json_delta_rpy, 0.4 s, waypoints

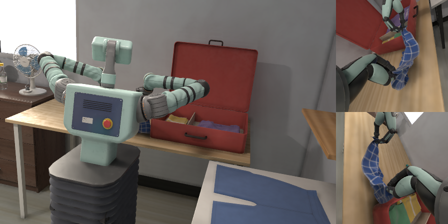R 449 -42 199, -3 -2 -100, 77 64 -4, 0, tips 12 36 102, 15 48 104, 4 48 104. L 451 136 193, -2 3 -100, -70 71 4, 0, tips 11 -39 101, 18 -45 104, 4 -43 103. Base. Camera -1212 -583 748, 93 21 -31, 25 -97 8

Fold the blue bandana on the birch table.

{"right": {"position": {"x": 6.7, "y": 4.0, "z": 57.4}, "rotation": {"roll": -1.2, "pitch": 0.9, "yaw": 2.5}, "thumb": {"thumb_x": 4.2, "thumb_y": 20.2, "thumb_z": -10.4}, "index": {"index_x": 2.2, "index_y": -16.9, "index_z": -7.8}, "middle": {"middle_x": 0.3, "middle_y": -7.3, "middle_z": -3.5}}, "left": {"position": {"x": 5.6, "y": 8.3, "z": 59.2}, "rotation": {"roll": 1.0, "pitch": 0.8, "yaw": 0.0}, "thumb": {"thumb_x": 4.7, "thumb_y": -19.4, "thumb_z": -10.9}, "index": {"index_x": -1.6, "index_y": 15.5, "index_z": -7.9}, "middle": {"middle_x": -0.6, "middle_y": 3.7, "middle_z": -1.9}}, "base": {"forward": 0.0, "left": -0.1, "turn_left": 0.0}}
